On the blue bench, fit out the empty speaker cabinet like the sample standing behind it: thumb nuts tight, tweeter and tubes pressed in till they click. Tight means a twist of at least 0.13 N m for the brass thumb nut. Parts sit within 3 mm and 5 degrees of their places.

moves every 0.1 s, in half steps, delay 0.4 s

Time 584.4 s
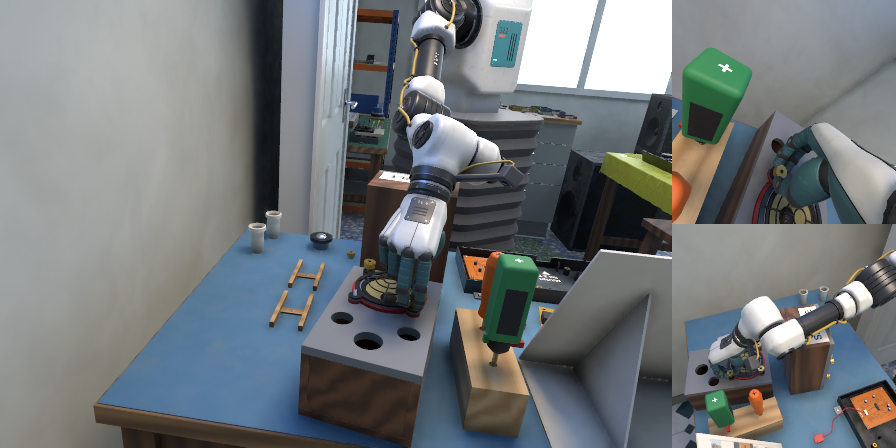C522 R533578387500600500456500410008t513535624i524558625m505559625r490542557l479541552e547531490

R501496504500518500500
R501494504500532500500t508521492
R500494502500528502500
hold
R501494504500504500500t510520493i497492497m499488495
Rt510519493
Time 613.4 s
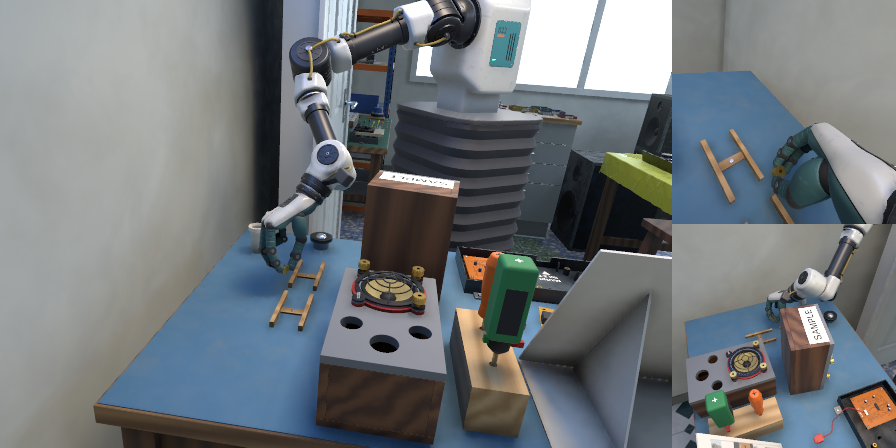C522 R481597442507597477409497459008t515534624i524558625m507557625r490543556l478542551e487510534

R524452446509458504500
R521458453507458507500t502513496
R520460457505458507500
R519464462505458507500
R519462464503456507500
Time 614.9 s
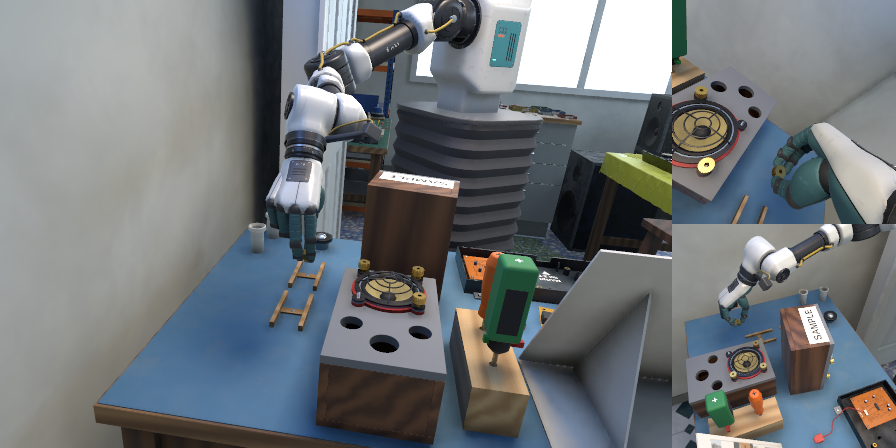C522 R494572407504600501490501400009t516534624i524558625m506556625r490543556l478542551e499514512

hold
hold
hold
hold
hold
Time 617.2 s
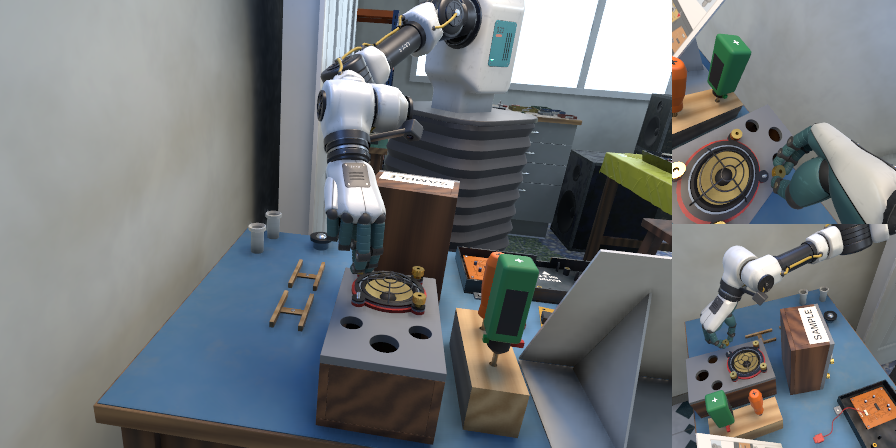C522 R513568392500600502520502402009t516534624i524558625m506556625r490543556l478542551e509516496

R501536496496482499500
R504534497498482498500
Rt501515495i498491496
Rt501513496i499492497m500495498
hold
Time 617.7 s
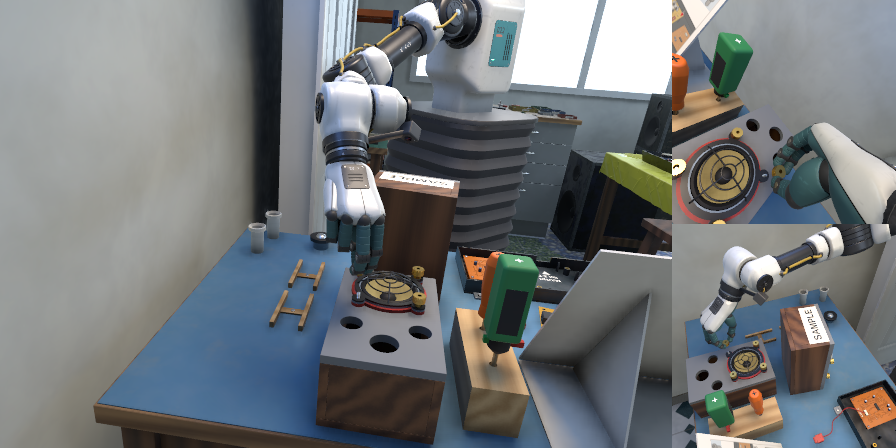C522 R512570392500600501523501403009t516534624i524558625m506556625r490543556l478542551e510516495

hold
hold
R503506506
R503514507
R503516507
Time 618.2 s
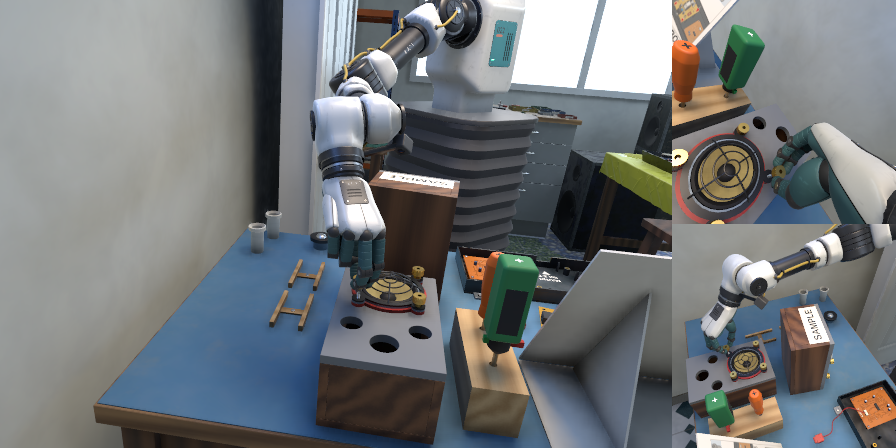C522 R513573391500600500529500404009t515534624i524558625m506557625r490543556l478542551e514518493

R503510506
hold
hold
hold
R503496504500526500500
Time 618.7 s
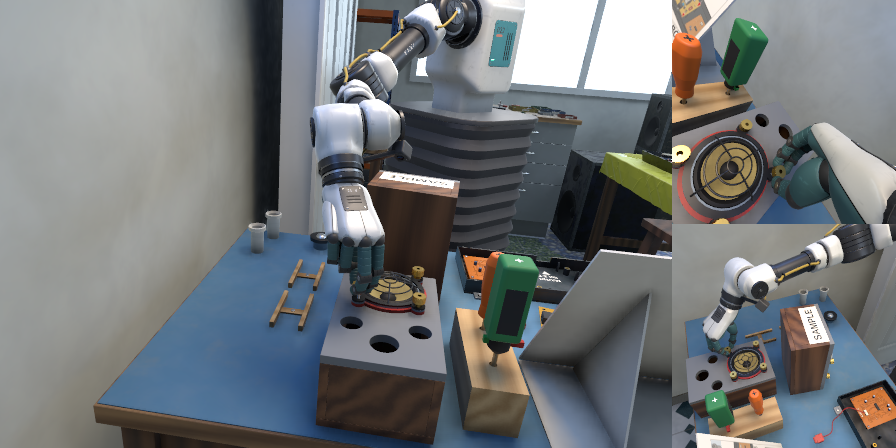C522 R513576391500600500529500404009t515534624i525558625m506557625r490543556l478542551e514519494

R503498506500552500500
R503498506498572502500t503513496m499494497
R503496506500580502500t504515495i498492497m499492496
R503496504500588500500t505517494i497491497m499491496
R503496504500596500500t505518493i497490496m500490496
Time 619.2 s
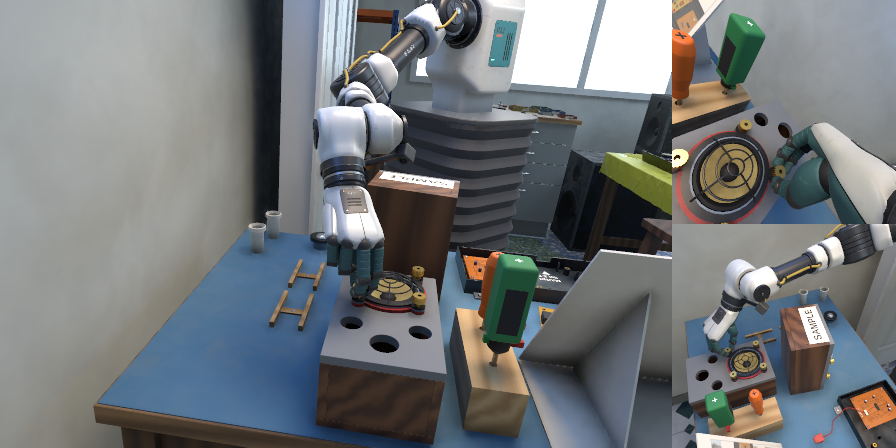C522 R513577391500600501520500402008t514534624i525557625m506557625r490543556l478542551e514520494

R503496504500604500500i497489496m500491496
R503496504500606502500
R503496504500602502500
R503496504500580502500
R503496504500544500500
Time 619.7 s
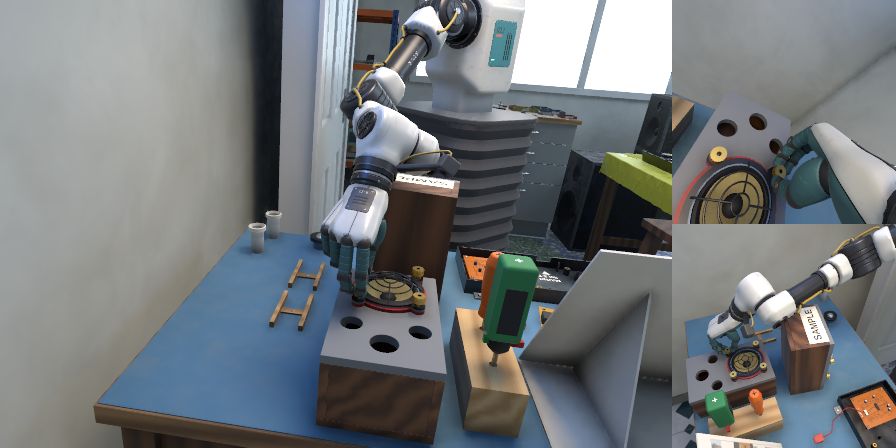C522 R513577392500600500452500412008t516534624i524558625m506556625r490543556l478542551e520528496

hold
R501496504502502500500
Rt502516495i498491496m500494497
R503496504t502512496i498492497m500496498
hold
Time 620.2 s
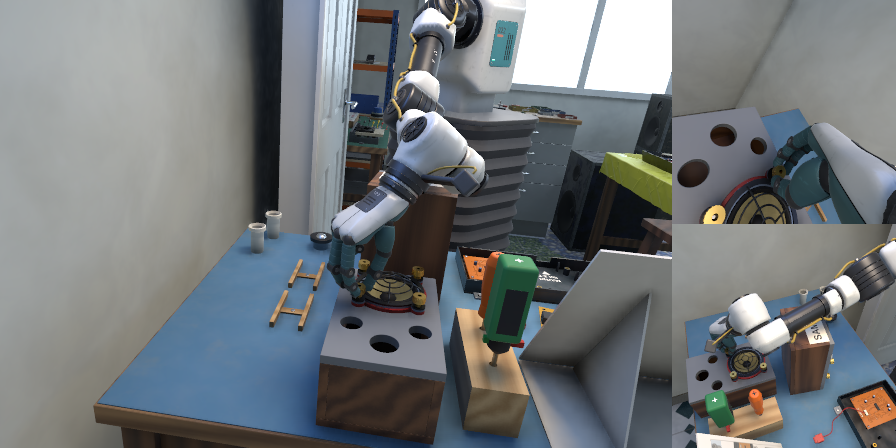C522 R513577392500600499410500457008t516534624i524558625m506556625r490543556l478542551e542528485

Rm500495498
Rt501506499i499496499m500497499
R503496504500498500500t500500501i500499500m500499500
Rt500498500i500502500m500502500
R503496504500498500500t500496500i500504500m500504500
R501498504500478500500
R501496504500442500500t500498500
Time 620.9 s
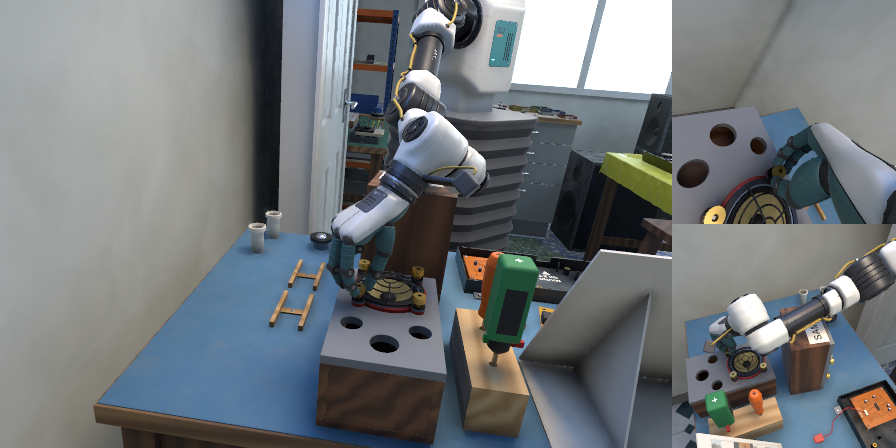C522 R513577392500600500410500457009t516533624i524559625m506557625r490543556l478542551e543527484

R499496504498412500500
R499496506500394498500m500503500r500498504l501499504
R499496506500392498500r500497506l501498505
R501496504500400498500i500501500r500497507l501498506
R500496502498408500500r500499506l501499504
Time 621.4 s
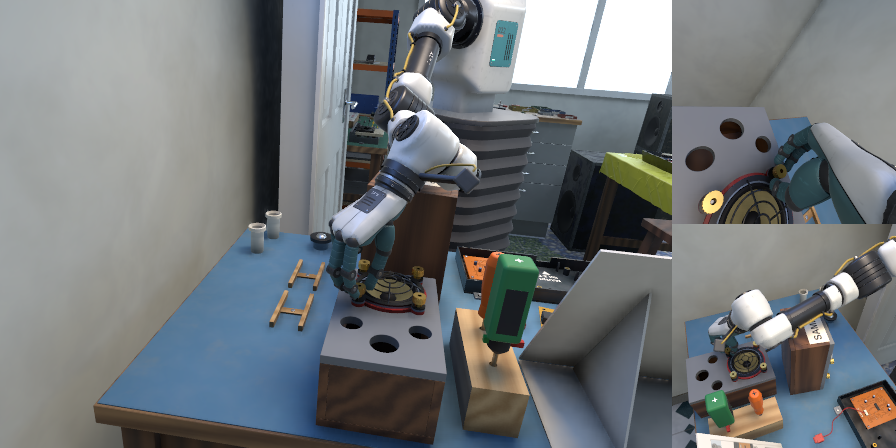C522 R513577392500600501422500437017t516530624i524563625m506561625r490543556l478542551e537529488

R500496502498418500500r500501503l501499502
R500494502498424500500t499500500r500500502l500500502
R498496502500430498500r500500501
R500494502500442498500
R503496504500466500500l500500501
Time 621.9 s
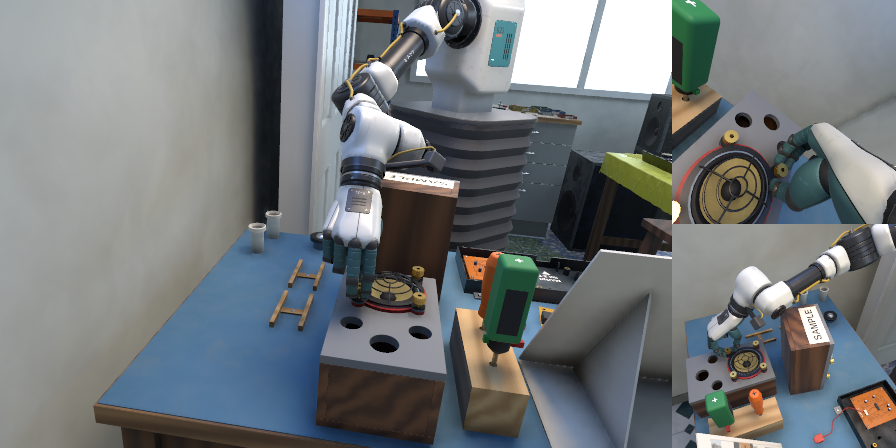C522 R513577392500600500493500400019t516530624i524564625m506564625r490540564l479539557e516525497

hold
R503496506500498500500r500500501
hold
hold
R500496502500502500500t500504500i500496500m500496500
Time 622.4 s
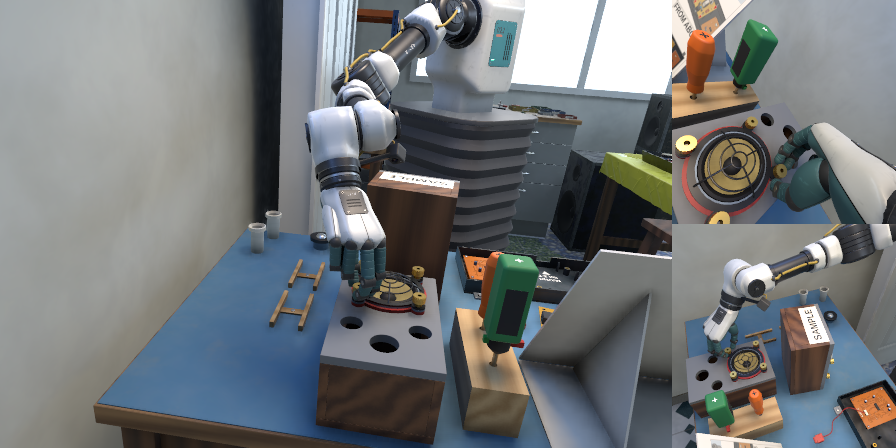C522 R513577392500600500537500407019t515530624i524564625m506564625r490540565l478539559e515519493

R500496502500508500500t500503499i500498499m500498499
R503496504500528500500t501508498i499495499m500496498r500500498l501500499
R503496506500550502500t500501500i500498500m500499500r500501500l501500500
R503496506500564500500t500505499i499496499m500497499r500500498l501500499
R505496503500574500500t501508498i499495499m500495499r500500497l500500497
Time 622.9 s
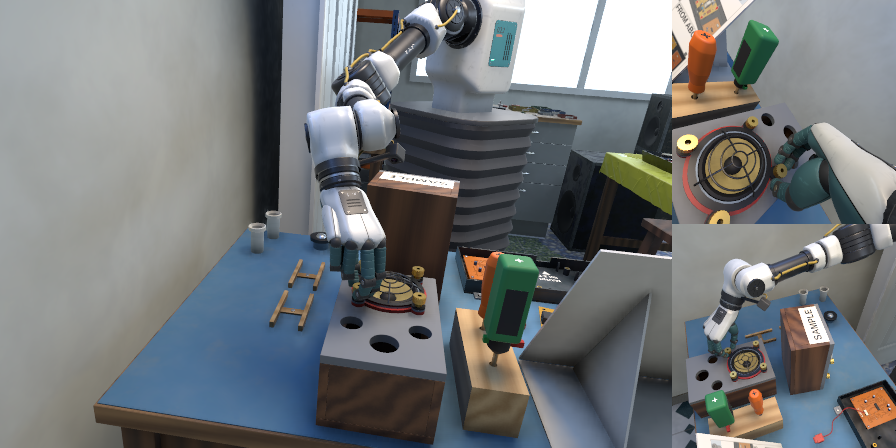C522 R513577392500600500537500407016t515532624i524562626m506562626r490540566l478539559e515519493

R503496504500582500500t502510497i499494498m500494498r500500497
R504496501500592500500t502511497i499494498m500493497r500500497l501500497
R502496502500600500500t502512496i499493498m499492497r500500497l501501498
R504496501500608502500t502513496l501501498
R502496502500606502500i499493498r500500497l500500498
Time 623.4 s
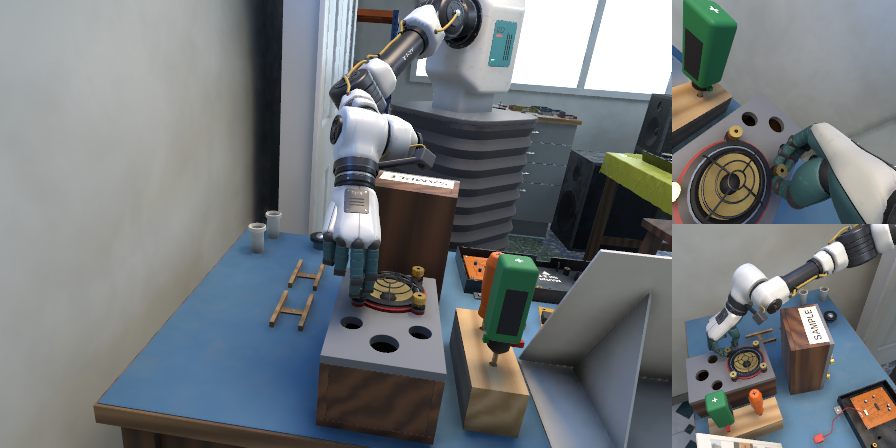C522 R513577392500600501492501400011t514534623i524560625m506561625r490540563l479539557e514523497

R502496502500598502500t503515495i498492497m500493497r500501497l500500498
R502496502500568502500m500492497l500500498
hold
Rt503514496i499493498m500493497r500501498l500501499
hold
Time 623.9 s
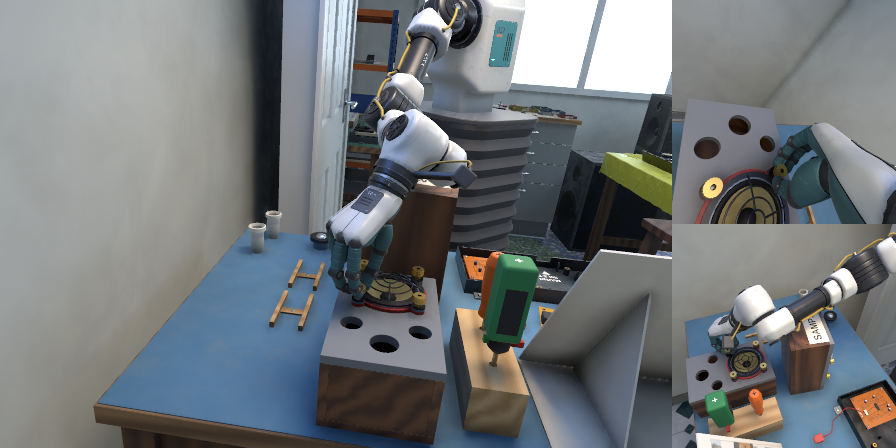C522 R514577392501600500421501438009t514535623i524559625m505559625r490540560l479540554e533530491

hold
Rt502507498i499497499m500496499
R501496504500490500500t500501500i499500500m500499500r500500501
R501496504500460500500t500498500i500502500m500502500l500499500
R499496504500426498500t500497500i500503500m500503500
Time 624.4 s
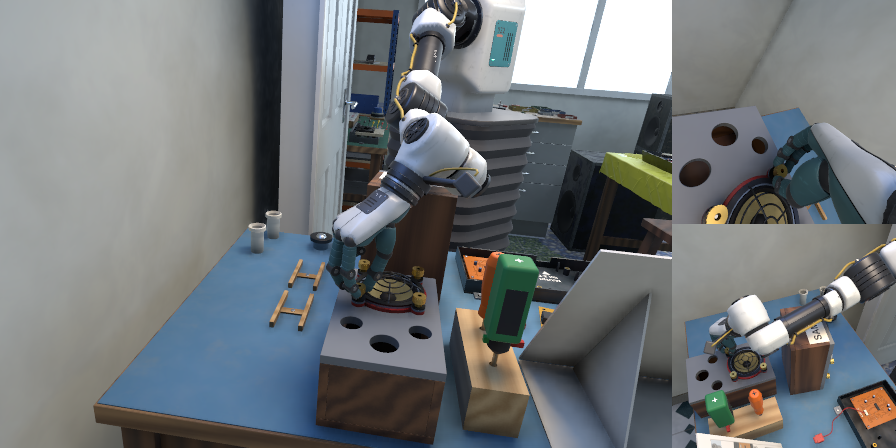C522 R514577392500600500410500457009t514535624i524559625m505559625r490542557l478541552e543527484

R499496506500400498500
R499496506500390498500m500502500r500499502l501500502
R501496506498396500500t501498500i500501500r500499504l501499504
R501494504498406500500i500501500m501501500r500499505l501499505
R500494502498412498500m501501500r500500505l500499504
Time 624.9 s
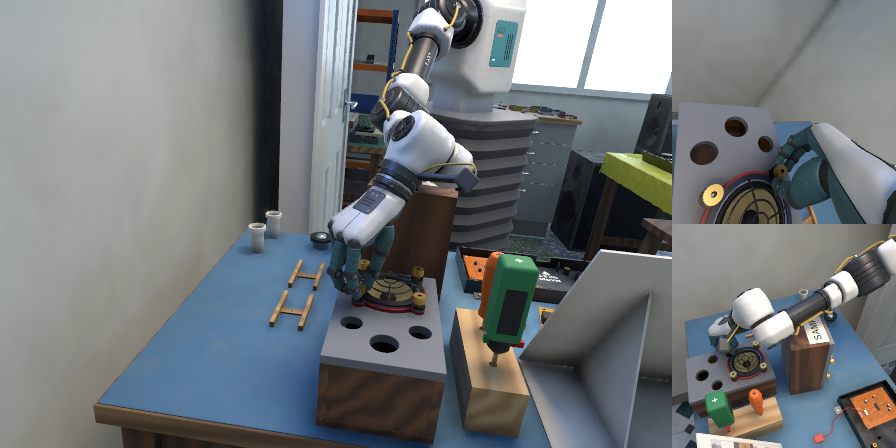C522 R514577392500600501428500431014t514533624i524561625m505561625r491542558l478540552e535530489

R500494500500420498500l500500503
R500496500500428498500
R500494502500434500500
R500494502500454500500r499500501l500500501
Rt500499501i500501500r499500502l500500501
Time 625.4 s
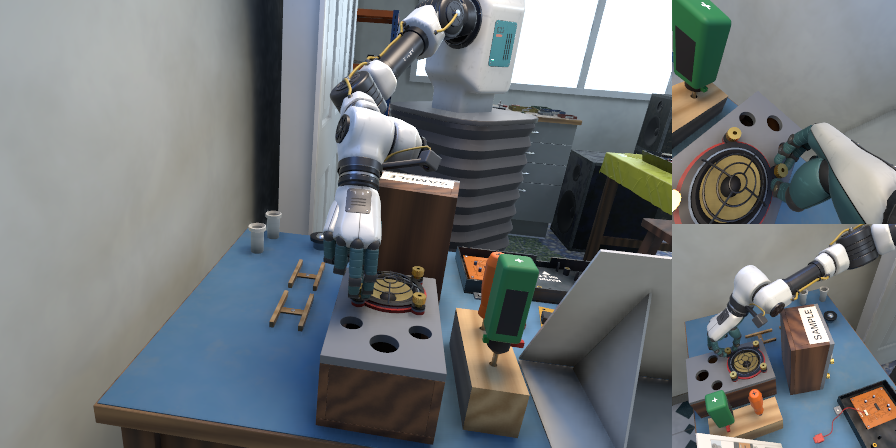C522 R513578392500600500500500400018t515531624i524563625m506563625r491540563l479539557e515524498

Rl500500501
hold
hold
R501496506498502500500t501503499i500499500m500499500
R501496506500508500500t501509498i499497499m500497499r500500499l500500499
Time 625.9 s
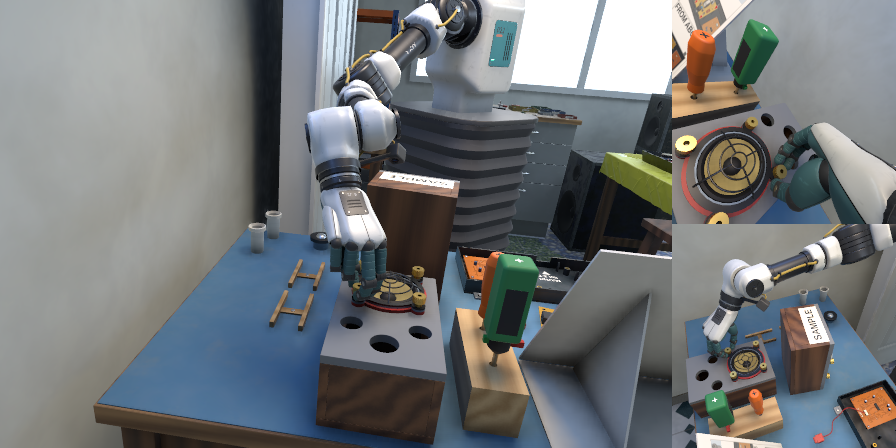C522 R513577392500600500537500407019t515530624i524564625m506564625r490541565l479539559e516519492

R501496506500528500500t501504499i500499500m500499500r500499500l501500500
R503494504500550500500t501508498i499497499m500497499r500500498l500500499
R505496505498564500500t501510497i499495499m500495498r500500497l501500497
R505494503500574500500t501509497m500496498
R505494503500582500500t501507498r500500497
R504494501500592500500t501508497i499495498m500496498r500500497l501501498
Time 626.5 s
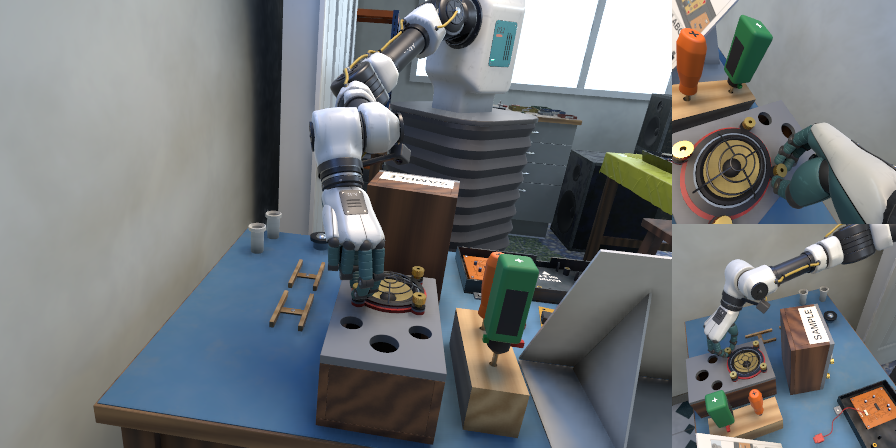C522 R513578392500600501526501404013t515534624i524563625m506562625r490540566l479539559e515519494

R504496501498600500500t502510497i499494498m499495498l501501498
R504496501500608500500t502512496i499493498m499494498r500500497l500500498
R502494502500608502500r500501497l500500498
R502494500500598502500t502513496i499493498l500500498
R502494502500566502500i499493498r500501498l500501498
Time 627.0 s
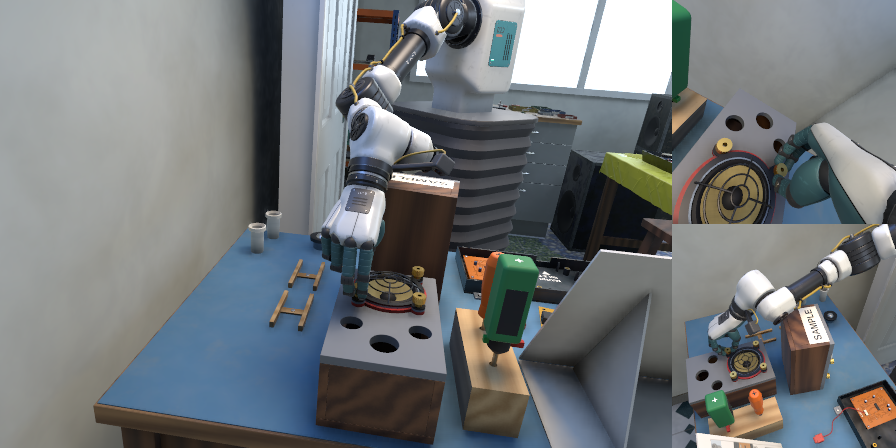C522 R513578392501600500463501407010t515536623i523562625m506561624r490540561l479540555e518527497

Rt502514495r500501498
hold
Ri499493498m500494498r500501499l500501499
R501494504500500500500
Rt502508498i499496499m500497499
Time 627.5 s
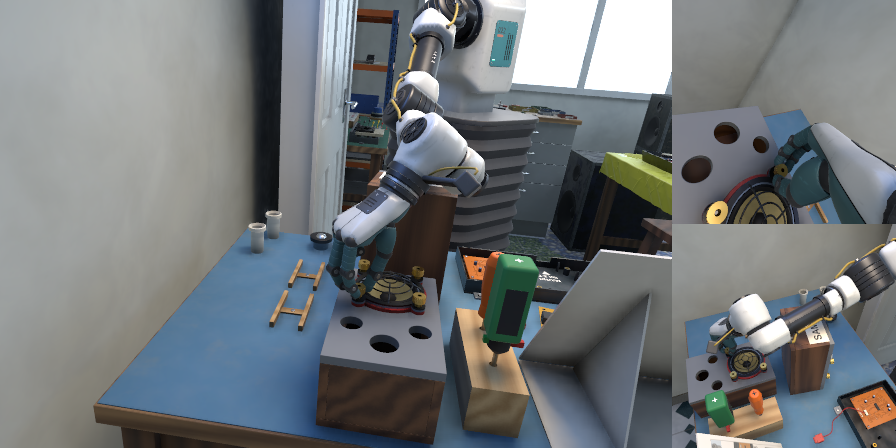C522 R514578392500600500410500456009t514536623i523561625m505560624r490541558l479540552e541528485

R501494504500498500500t500501500i500499500m500500499l500499501
R499496504500480500500t500498500i500502500m500502500
R499496504500446500500t500498500i500502500m500502500
R499496504500414500500r500499500
R499496506500396500500i500500499
R499496506500390500500i500499500
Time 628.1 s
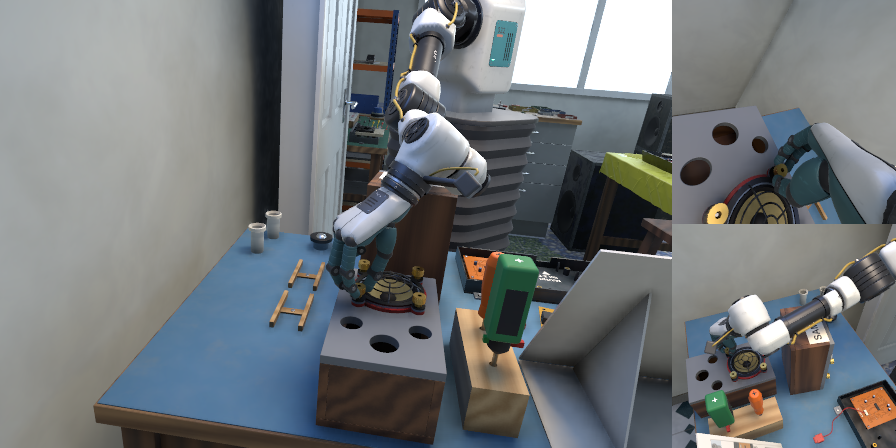C522 R514577392500600500410500456011t514536624i524561625m505561625r490542557l478541551e542528485

R499494504500398498500t500499500r500500501
R501494504500406498500
R500494502500416498500
R500496502498422500500
R500496502500430498500
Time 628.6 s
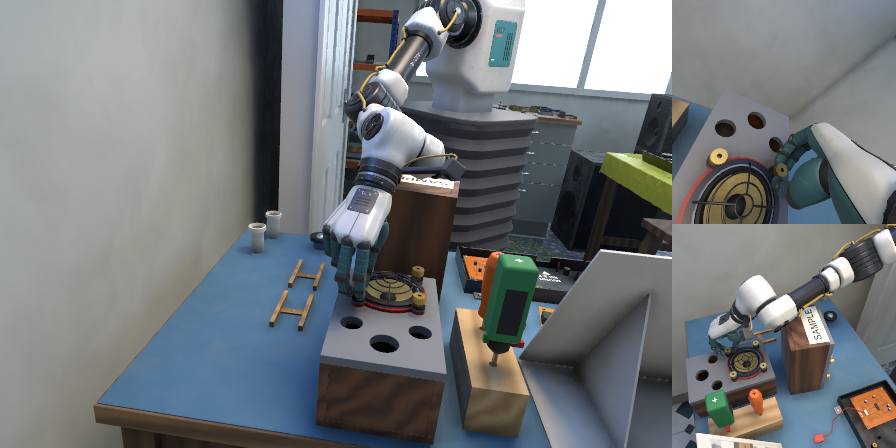C522 R513578392499600500463500407014t515534624i524563625m505562625r490541557l478540552e522529496

R501496504500442500500
R501494504500464500500
hold
hold
hold
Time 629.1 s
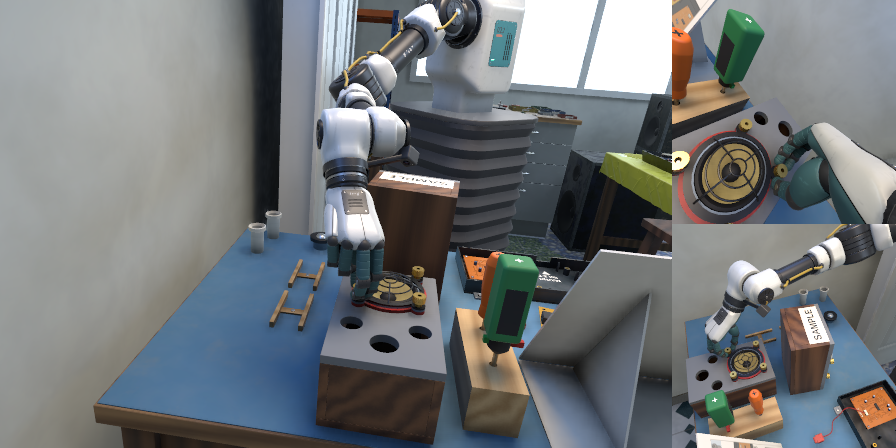C522 R513577392500600500527500404015t515533624i524562625m505562625r490541558l478540552e514521495

R503496504500502500500t501499500m501501500r500499508l501499507
R503496504500508500500t501504499i500497499m501498499
R503498504500528500500t501510497i499495498m500496498r500500504l501500503
R503496506500550500500t502515495i499492497m500493497r500500497l500501498
R503496506498564500500t501512497i499494499m500495499r500500497l501500497
R503496504498574500500t502510497i499494499m500496499r500500497l500500498
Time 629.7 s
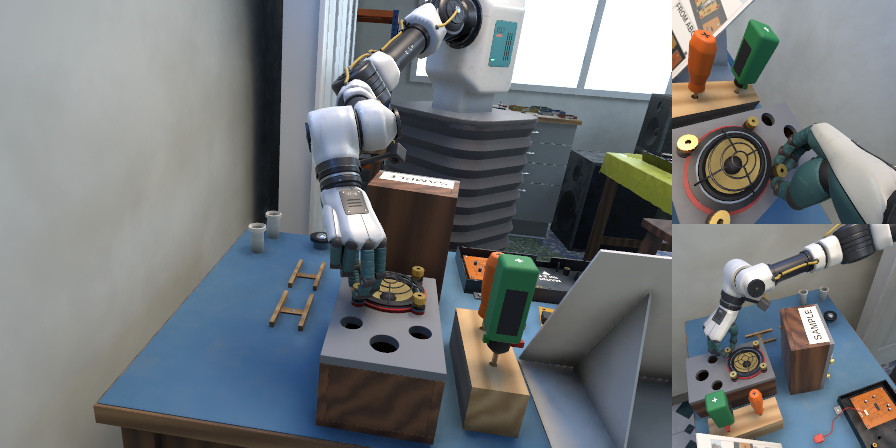C522 R513577392500600500537500407015t515533624i524562625m506563625r490541559l478540553e515519493

R505496503500582500500t501508498r500500497l500501498
R505496503500590500500t501507498i499495498m500497499l500501498
R504496501500600500500t501508498i499494498r500501497l500501498
R502496502500608500500t502510497i499493498m500495498l500501498
R502496502500608500500t502512496i498493498r500501498l500501498
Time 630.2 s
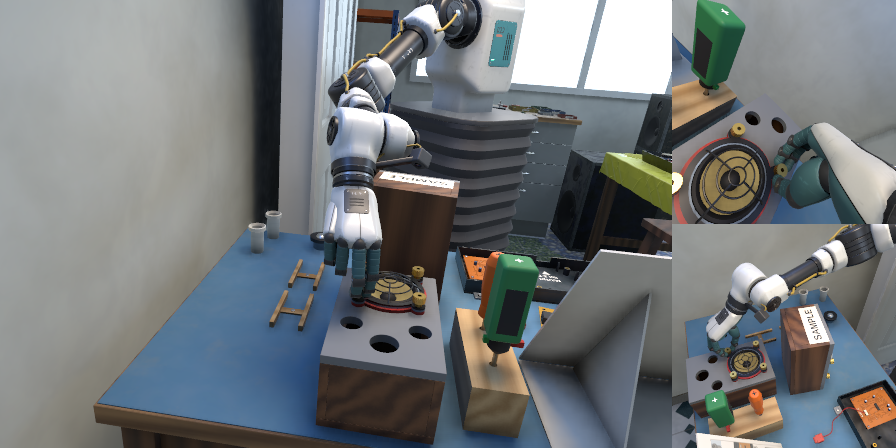C522 R513577392500600500498500400010t515536623i524561625m506561624r490540561l479540555e514523498

R502496502500598502500m499495498r499501498
R502496502500568502500t502514495i498491497m499493497
R503496504m500494498r499501499l500500499
Rr500501499
R501496506500500500500t502511497i499493498
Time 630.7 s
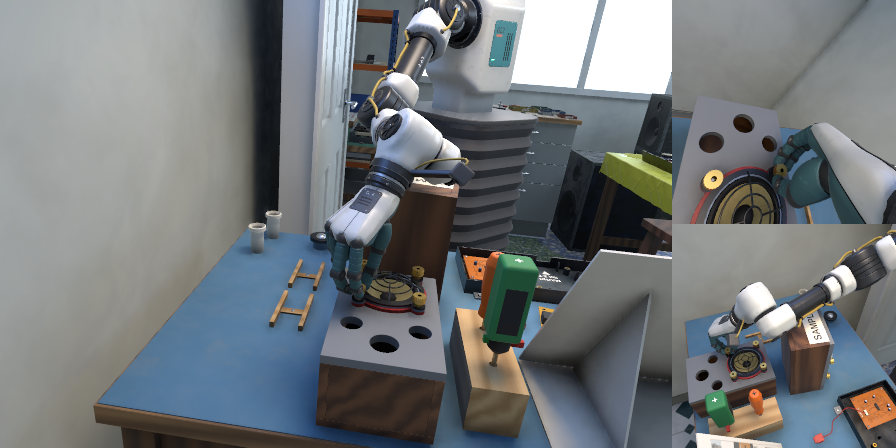C522 R514577392501600500427501432010t515535623i524560625m506560624r490541557l478542552e532531491

R501496504t501509498i499494499m500496499
Ri499494498
Rt501509497
Rt501505498i499497499m500498499
R501496504500498500500t500501500i500499500m500499500
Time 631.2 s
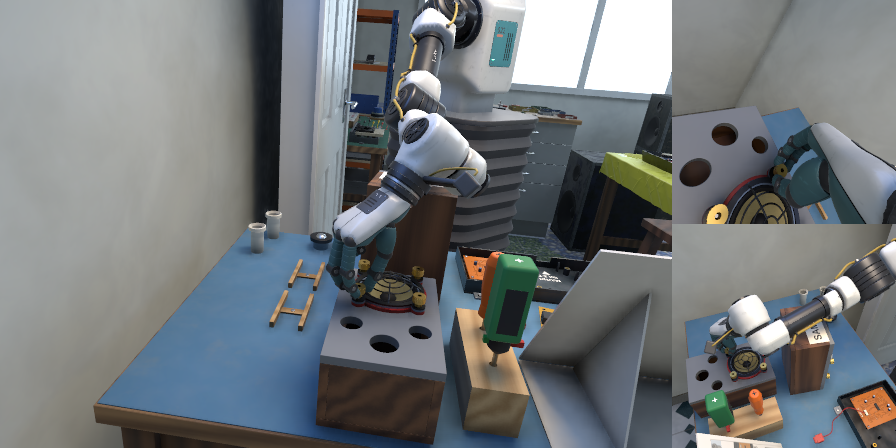C522 R514577392500600500410500457009t515536623i524560625m506560624r490543556l478542551e543528485

R501496504500480500500t500498500i500502500m500502500
R501496504500444500500t500497500i500503500m500503500
R499496506500414500500
R499496506500396500500t500498500r500500501l500500501
R499496506500392500500t500497500r500499505l501499504
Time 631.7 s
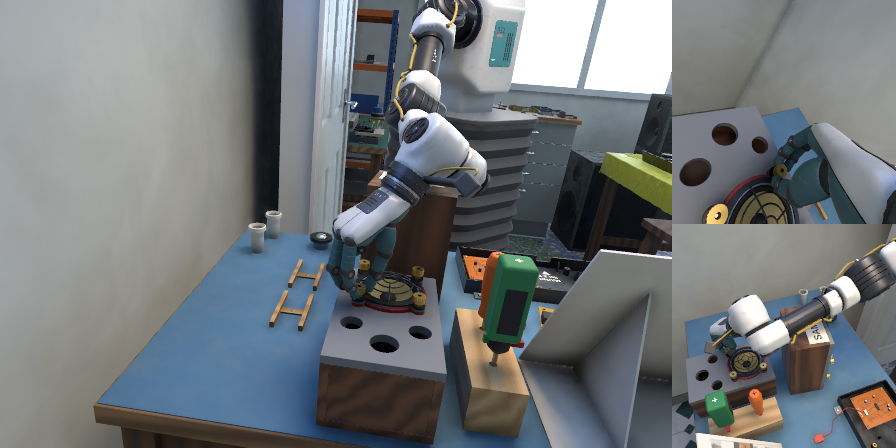C522 R514577392500600500410500456011t515535624i524561626m506560625r490543556l478542551e543528484

R501496504500398498500t499497501r500498507l501497505
R500496502500408498500r500497507l501498506
R500494502500418498500r500499505
R500494502498426500500t500499500m500501500r500500503l501500503
R498494502498428500500r500500502
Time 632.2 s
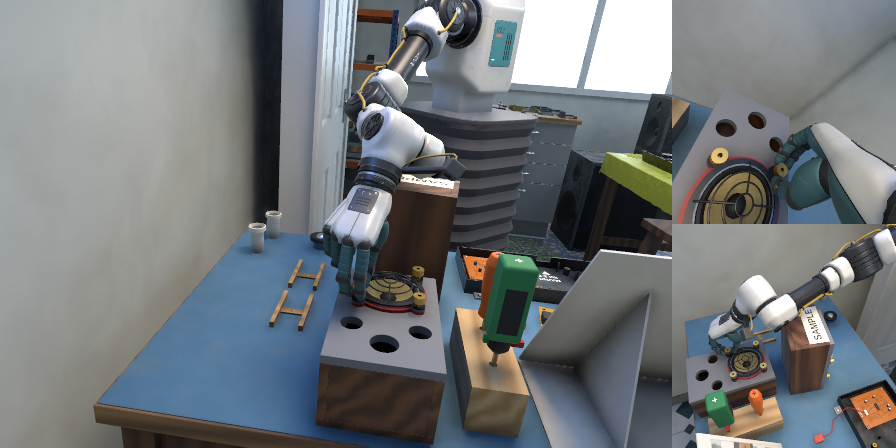C522 R513578392499600501463500407016t516533623i524564626m506563625r490542558l478541553e522529496

R500496502500440498500r500500501
R502494502500464498500l500500501
R505496503
hold
Rr500500501
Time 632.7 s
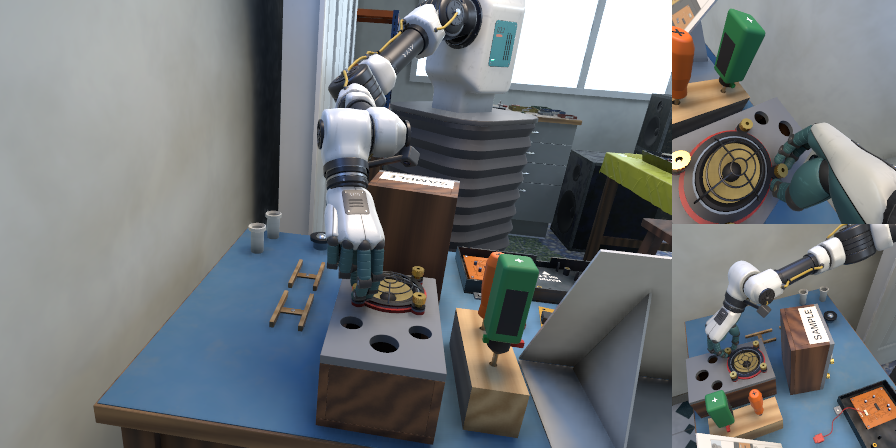C522 R513577392499600500527500404019t515530624i524564626m506564625r490540565l479539558e513521496

Rt500503500i500496500m500497500
Rt500504500m500496500
R501496504500504500500i500496500
R501496504500524500500t500503499i499498499m500499500r500500499
R501496506500548500500t501508497i499496498m500498498r500500497l500500498
R503496506500562502500t501513496i499493498m500495498l501500497
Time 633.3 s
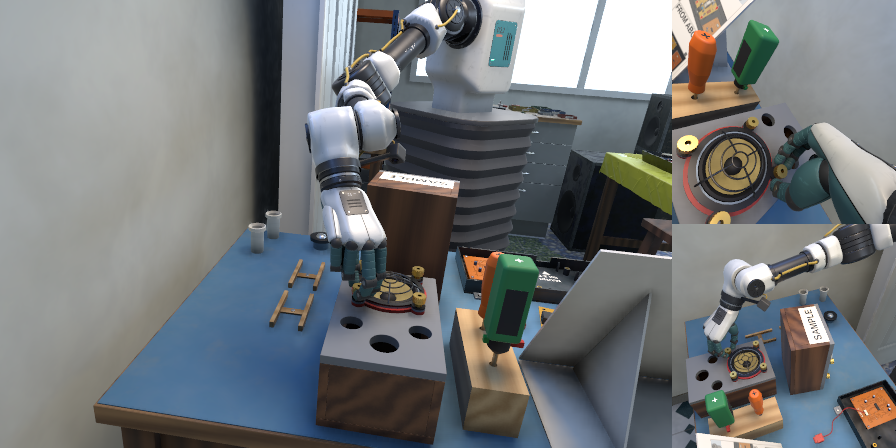C522 R513577392500600500537500407017t515531624i524562626m506563625r490540566l479539559e515519493

R503496506500572502500i499493498m500494497r500500497
R503494504500580500500i499492498r500500497l501501497
R503496504498588500500t502511496m499492497r500500497
R502496502498598500500t503512496i498492497r500500497l500500498
R502496502500608502500r500500497l500500498
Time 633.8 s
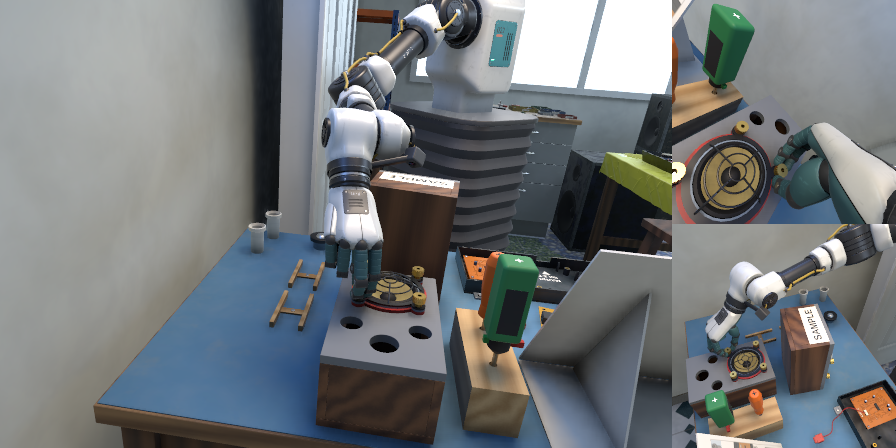C522 R513578392500600501507501400011t514535623i524560625m506562625r490540564l479539557e513521496

R502494502500606500500t504513496i498492497l500500498
R502494502500602502500r500501497l500501498
R500494502500574502500l500501498
R501494504500538502500
Rt503511496i498493498r499501499l500501499
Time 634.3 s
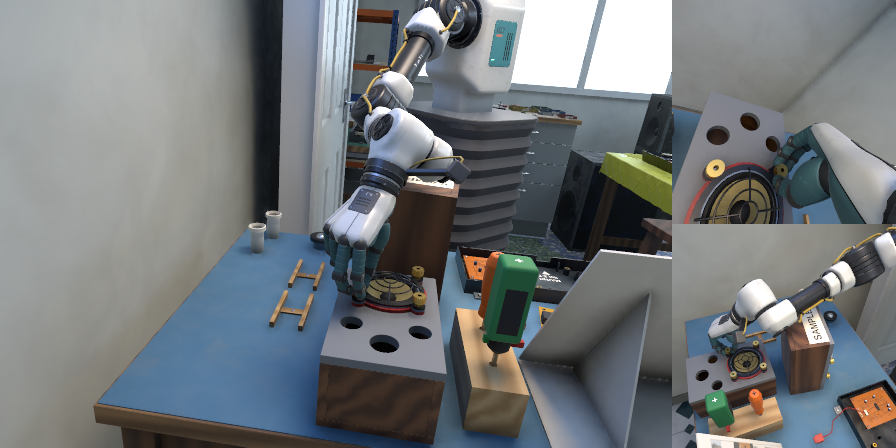C522 R514578392501600500435501424009t514536623i524559625m506560624r490540559l479540554e526530494

Rt503507498i499495499m500497499l500501499
Rr499501499
Rt502506498i499495498r500501499
Rt502506498i499496498m500497499
R501494504500498500500t501503499i499498499m500499499
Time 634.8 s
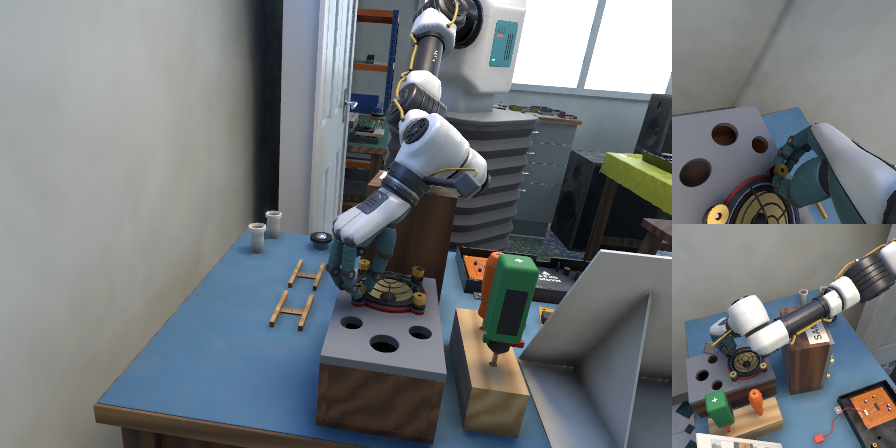C522 R514578392500600500410500457009t514536623i524559625m506560624r490541557l478541551e543527484

R501494504500496500500t500499500i500501500m500501500r500499501
R501494504500470500500t500497500i500503500m500503500
R499496504500434500500t500497500i500503500m500503500
R499496506500404500500
R499496506500392500500i500502500r500500501l500499502
R499496506500392498500t500498500r500499505l500499504
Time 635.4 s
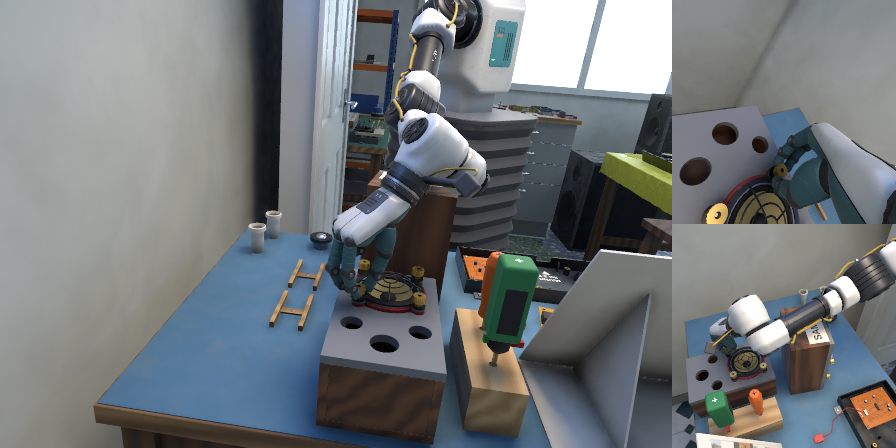C522 R514578392500600500411500455012t515534624i524560625m506561625r490542556l478542551e542528485

R501496504500402498500t500498501r500499506l500499504
R500494502498410498500t500498501m501500501r500499506l501499505
R502494502498418498500r500500504l501499504
R498494502498426498500i499500500l500500502
R498496502500432498500r500500502l500500502
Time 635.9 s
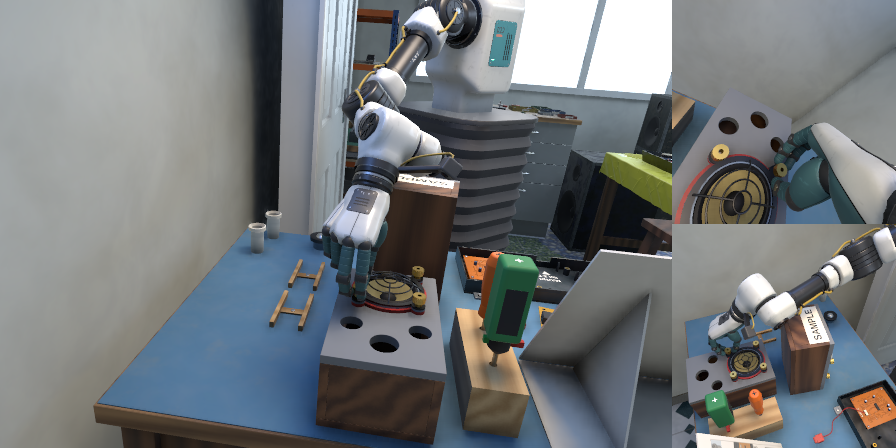C522 R513578392500600501467501405017t515532623i524564625m506564625r490540560l478541553e521529496

R500496502500448500500r500500501
R503496504500470500500l501499502
R505496503
hold
hold
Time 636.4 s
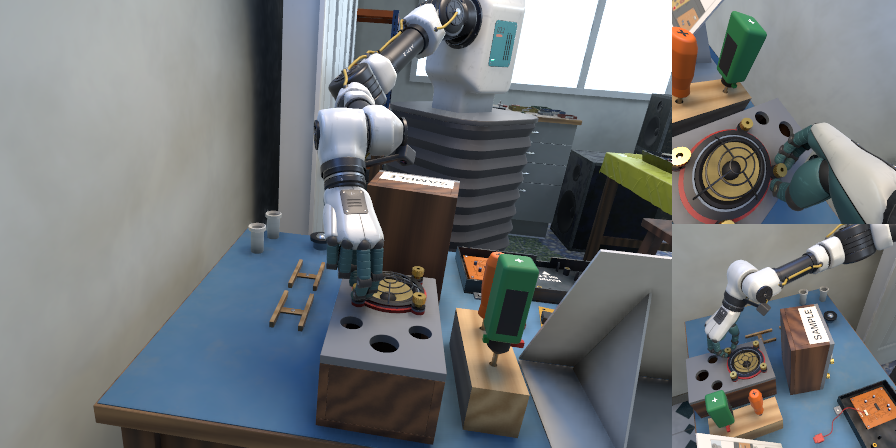C522 R513577392500600500529500404019t515530624i523564625m507564626r490540565l478540558e514520495

R501496506500502500500t500504500i500496500m500496500
R501496506500508500500
R501496504500528500500t500501500i500501500m500499500
R503496504500550500500t501504498i500500499m500498498l500500499
R503496506500566500500t501509497i499497499m499495497r500500497l500500497
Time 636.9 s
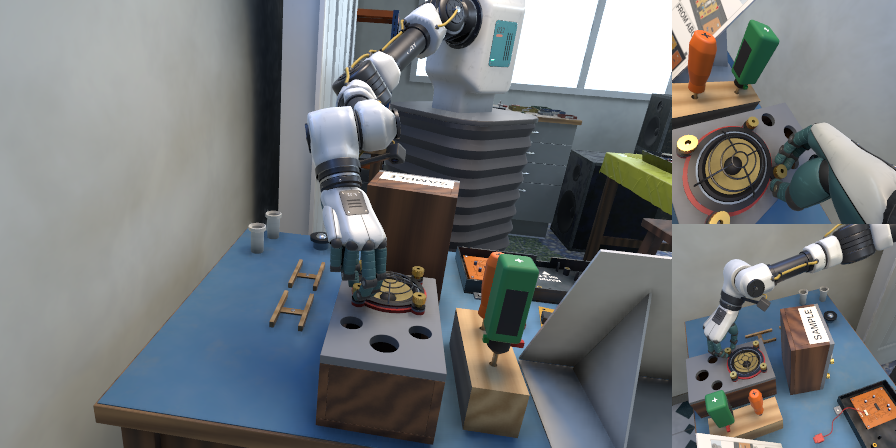C522 R513577392500600500537500407019t515530624i523564625m507564626r490540566l479539560e515519493

R505494505498574500500t501513496i499493498m499493497
R505494503498582500500t501512496i499493498m499493497r500500497
R504496501500590500500i499492498m500493498r500500497l501501498
R504494501500602500500t502512496m500492497r500500497l501501498
R502494502500608502500l501501498
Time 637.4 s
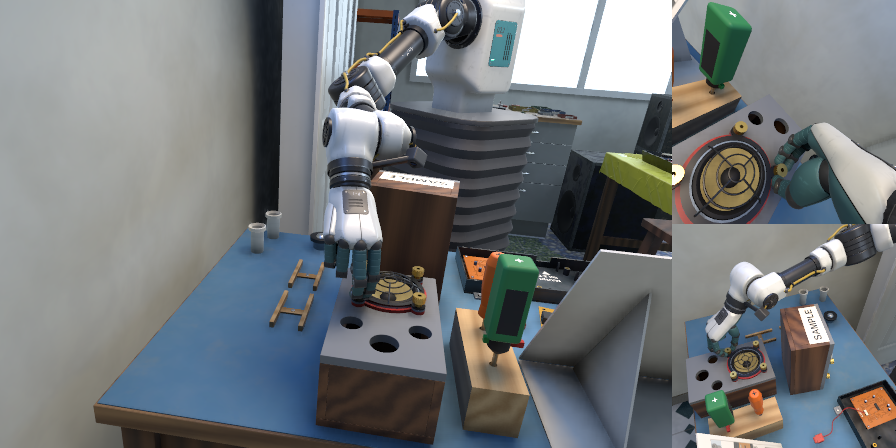C522 R513578392500600501505501400011t515536623i523562625m506561625r490540564l479539558e513522497

R502494502500608502500t502513496r500500497l500500498
R502496502500598502500m500494497l500500498
R502494502500566502500t501514495r500501497l500500498
R503494504
R501494504500508500500t501513496l500501498
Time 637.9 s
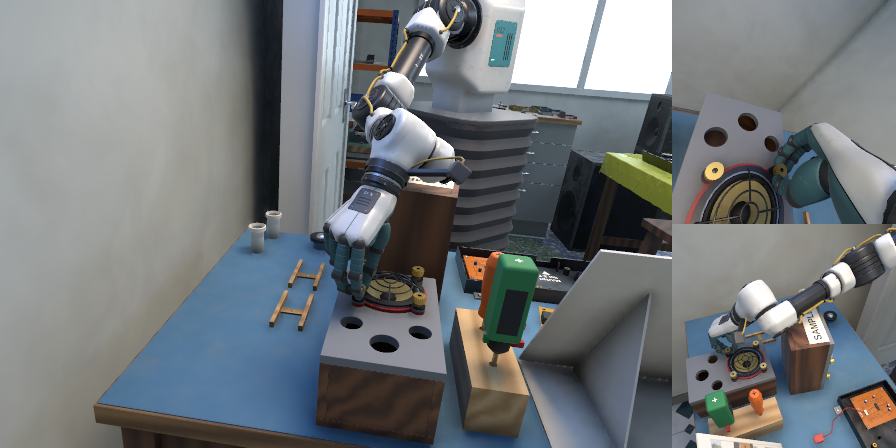C522 R513578392501600500432500426009t515536623i524561625m506559625r490540560l479540555e527530494

hold
Rt502512496m500494498r499501499
R501494504500498500500t501507498i499497499m500497499r500501500
R501496504500496500500t500501500i500499500m500499500r500500501l500499501
R501496504500480500500t500498500i500502500m500502500r500499501
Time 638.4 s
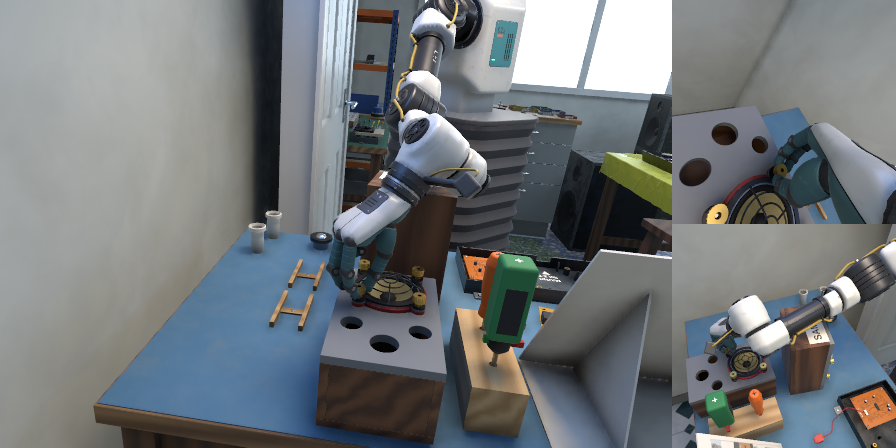C522 R514578392500600500410500457009t515536623i524560625m506560625r491541557l479541552e543528485

R499496504500446500500t500497500i500503500m500503500
R499496504500414500500
R499496506500394500500i500501500
R499496506500392498500t500498500r500500503l501500503
R499496506500398498500r500500505l501499505
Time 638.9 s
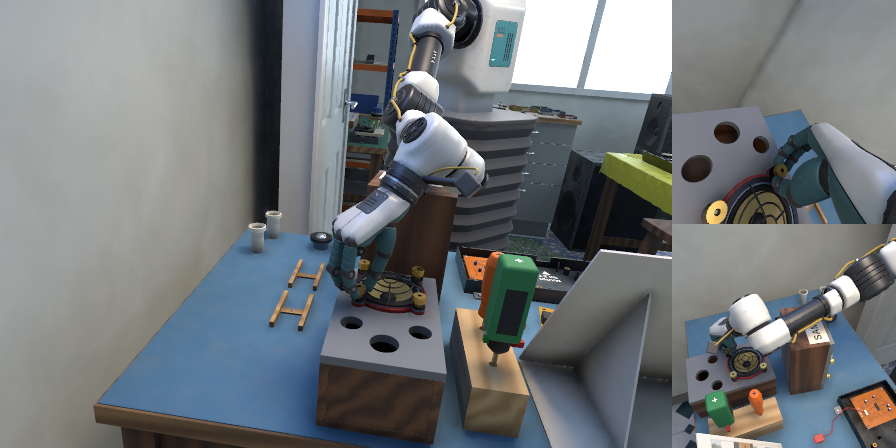C522 R514577392500600500413500450012t515534624i524562625m506561625r490541558l478540552e541528485

R500496502500408498500t500497501m500501500r500500505
R500494502500416500500r500501504l500499503
R500494502498424500500r500500502l500500502
R498494502500430500500r500500502
R500496502500442498500
